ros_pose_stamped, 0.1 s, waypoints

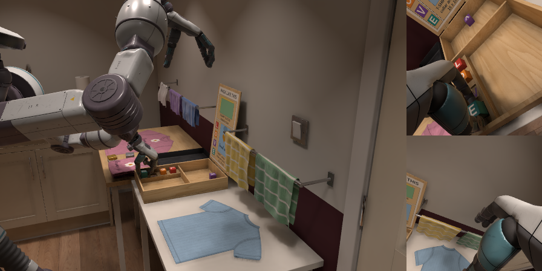R 726 4 1416, 1 0 -100, 100 0 1, 119, tips 21 -14 152, 30 130 154, 6 130 155. L 531 388 856, -26 21 -94, -95 -26 20, 14, tips 22 -34 153, 23 -80 155, 9 -56 79. Base. Camera 626 -1180 1543, 12 94 -31, 99 -13 -1
right_pose: {position: {x: 0.7262, y: 0.0044, z: 1.4165}, orientation: {x: 0.708, y: 0.707, z: 0.002, w: 0.002}}
right_gripper: {position: 0.1190}
right_thumb: {thumb_x: 0.0213, thumb_y: -0.0135, thumb_z: 0.1519}
right_index: {index_x: 0.0300, index_y: 0.1296, index_z: 0.1536}
right_middle: {middle_x: 0.0057, middle_y: 0.1302, middle_z: 0.1545}
left_pose: {position: {x: 0.5305, y: 0.3875, z: 0.8560}, orientation: {x: -0.775, y: 0.610, z: 0.166, w: 0.002}}
left_gripper: {position: 0.0137}
left_thumb: {thumb_x: 0.0219, thumb_y: -0.0336, thumb_z: 0.1527}
left_index: {index_x: 0.0231, index_y: -0.0796, index_z: 0.1548}
left_middle: {middle_x: 0.0091, middle_y: -0.0559, middle_z: 0.0787}
base: {forward: 0.0000, left: 0.0000, turn_left: 0.000}

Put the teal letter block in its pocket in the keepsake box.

right_pose: {position: {x: 0.7265, y: 0.0044, z: 1.4161}, orientation: {x: 0.708, y: 0.706, z: 0.000, w: -0.001}}
left_pose: {position: {x: 0.5305, y: 0.3875, z: 0.8560}, orientation: {x: -0.773, y: 0.612, z: 0.164, w: 0.005}}
left_gripper: {position: 0.0007}
left_thumb: {thumb_x: 0.0218, thumb_y: -0.0346, thumb_z: 0.1522}
left_index: {index_x: 0.0232, index_y: -0.0786, index_z: 0.1543}
left_middle: {middle_x: 0.0091, middle_y: -0.0560, middle_z: 0.0787}
base: {forward: 0.0005, left: 0.0000, turn_left: 0.000}
